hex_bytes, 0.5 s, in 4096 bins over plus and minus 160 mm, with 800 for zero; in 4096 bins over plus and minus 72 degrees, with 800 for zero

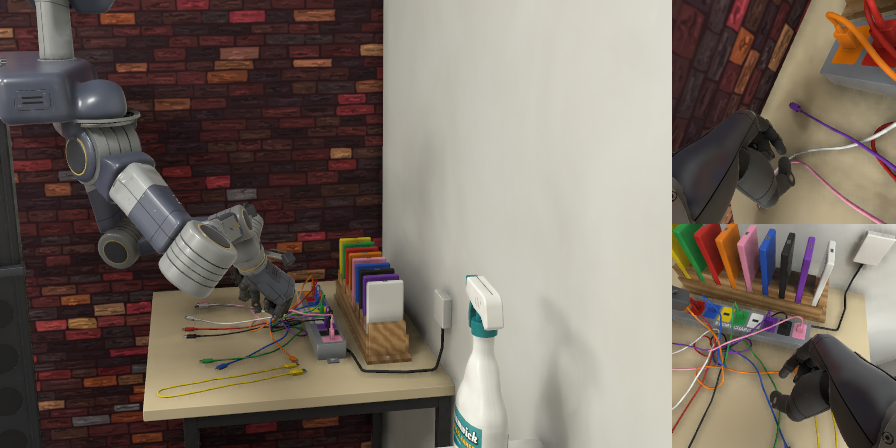R -144 638 1703, -27 86 43, 96 28 5, 10, tips 15 29 124, 15 64 125, 7 43 74, -10 40 66, -22 39 60. L -218 717 1980, -29 96 6, -22 0 -98, 0, tips 18 -38 106, 18 -58 109, 6 -43 75, -10 -40 66, -21 -39 59. Base. Camera 739, 0 26 97, 100 1 0

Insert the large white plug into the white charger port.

800800800800800800E658008008008008008008008008008008008008008008007CC80474B800800800FF28008008008048117F2800800800800800800800800800800800800
